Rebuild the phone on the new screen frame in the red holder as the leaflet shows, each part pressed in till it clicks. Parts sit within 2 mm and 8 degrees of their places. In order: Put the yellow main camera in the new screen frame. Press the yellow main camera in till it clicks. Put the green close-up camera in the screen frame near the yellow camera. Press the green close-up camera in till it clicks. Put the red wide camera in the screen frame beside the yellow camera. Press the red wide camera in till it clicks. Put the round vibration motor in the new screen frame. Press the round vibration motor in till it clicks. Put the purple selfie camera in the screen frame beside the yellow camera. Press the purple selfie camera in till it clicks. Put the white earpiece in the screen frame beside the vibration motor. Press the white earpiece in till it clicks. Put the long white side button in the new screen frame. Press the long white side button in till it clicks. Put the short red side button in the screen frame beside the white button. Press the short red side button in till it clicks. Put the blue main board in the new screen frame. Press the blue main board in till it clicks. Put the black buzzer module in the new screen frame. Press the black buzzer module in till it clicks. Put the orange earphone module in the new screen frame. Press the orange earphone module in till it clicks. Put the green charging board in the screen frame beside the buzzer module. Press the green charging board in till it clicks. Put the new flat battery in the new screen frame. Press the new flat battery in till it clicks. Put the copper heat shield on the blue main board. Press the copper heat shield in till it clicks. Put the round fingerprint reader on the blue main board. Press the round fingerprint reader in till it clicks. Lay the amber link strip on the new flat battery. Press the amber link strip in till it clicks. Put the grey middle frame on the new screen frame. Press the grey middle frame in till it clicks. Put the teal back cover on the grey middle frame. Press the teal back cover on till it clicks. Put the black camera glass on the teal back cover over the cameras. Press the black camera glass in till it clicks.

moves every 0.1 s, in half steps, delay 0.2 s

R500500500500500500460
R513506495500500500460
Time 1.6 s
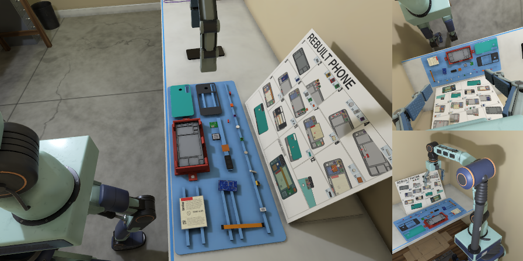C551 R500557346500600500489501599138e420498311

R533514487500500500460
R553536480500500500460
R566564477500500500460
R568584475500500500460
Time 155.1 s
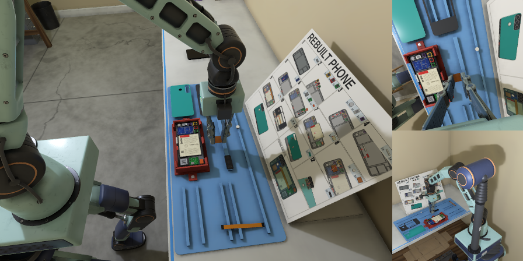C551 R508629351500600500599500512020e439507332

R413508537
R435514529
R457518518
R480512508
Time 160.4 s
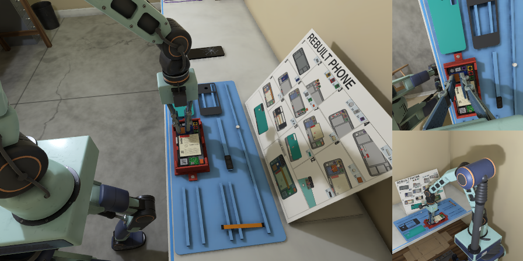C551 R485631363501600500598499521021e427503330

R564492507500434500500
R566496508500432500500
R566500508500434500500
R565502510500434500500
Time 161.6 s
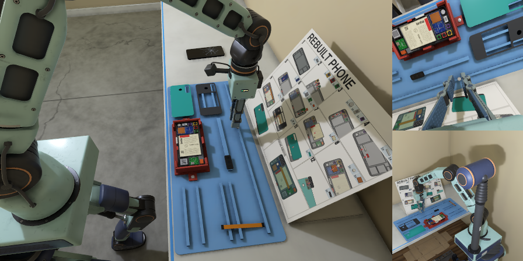C551 R527632368500600499491501600020e458519335

R508504502
R500500500
hold
hold
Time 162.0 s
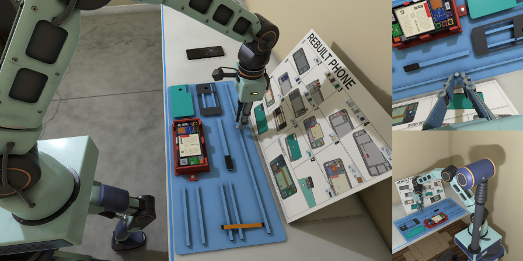C551 R529634368500600500488500599020e460521336

R500504500
R500510500
R500512500
R500512500
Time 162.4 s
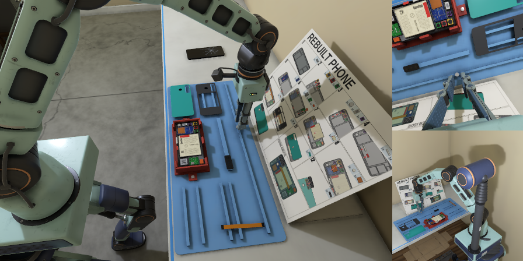C551 R529634368500600500488500599020e460520336

R500510500
R500508500
R500504500
hold
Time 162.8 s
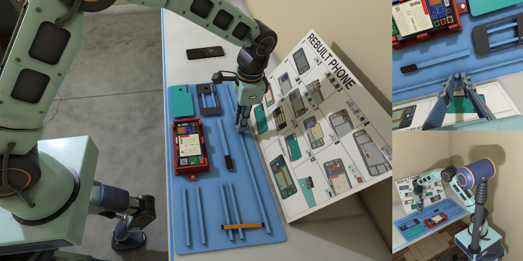C551 R529637368500600500488500599020e461522336

hold
R500500500500500500489
hold
hold
hold
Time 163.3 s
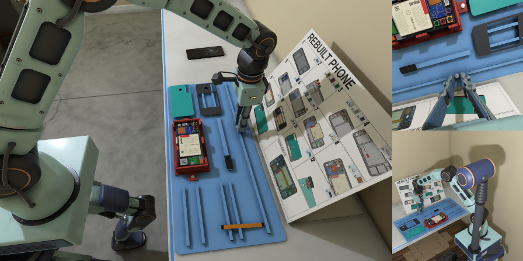C551 R529637368500600500488500599015e461522336

hold
hold
R492482500
R480462498
R448456495
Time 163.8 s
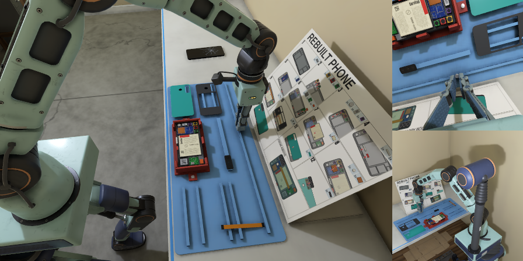C551 R529637368500600500488500599010e461522336

R416466493
R397478493
R392490490
R392502490498500502500
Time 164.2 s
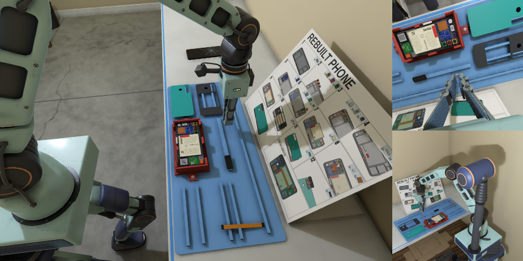C551 R513628367501600500488500599010e447511332

R400510491
R424518492
R452520494
R478512497
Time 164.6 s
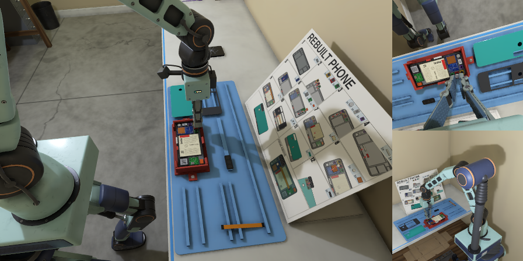C551 R493630365501600499488501599010e437505328

R494504501
hold
hold
hold
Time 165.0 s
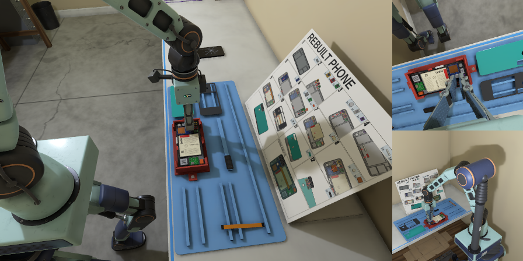C551 R489632365500600499488501599010e434504327

R500502500
R500504500500500498500
R500504500
R500504500
R500504500
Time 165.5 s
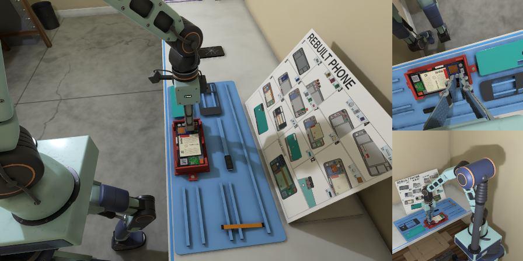C551 R489632365501600499488501599010e435504327

R500504500
hold
hold
hold
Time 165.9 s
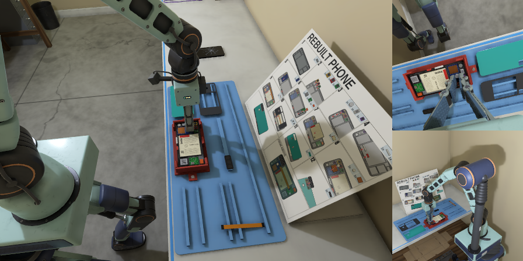C551 R489633365501600499488501599010e435504328

R500500500500500500504
hold
hold
hold
R498496500
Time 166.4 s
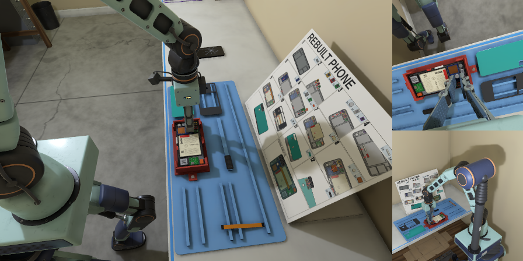C551 R489633365501600499488501599014e435504328

R490488498500500502500
R488486498
hold
hold
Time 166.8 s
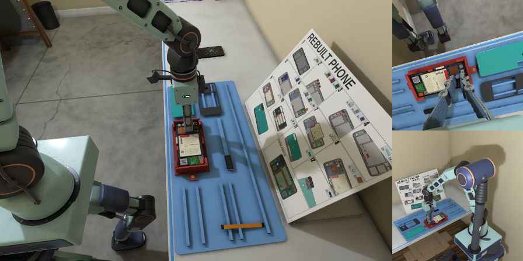C551 R488632364500600499488501599014e434504327

hold
R500504500500500500486
R500508502
R500512502
